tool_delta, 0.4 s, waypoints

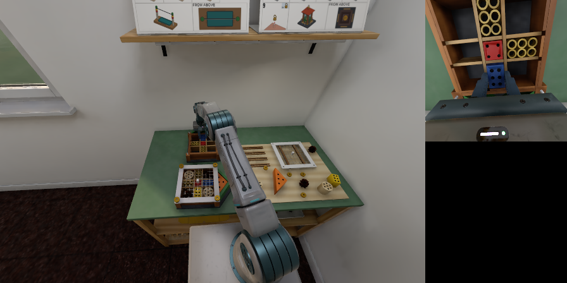R -65 696 721, 1 100 0, -100 1 -5, 32. Base. Camera 771, 0 72 70, 100 0 0

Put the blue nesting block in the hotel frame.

R500500500500500500515 B500500500
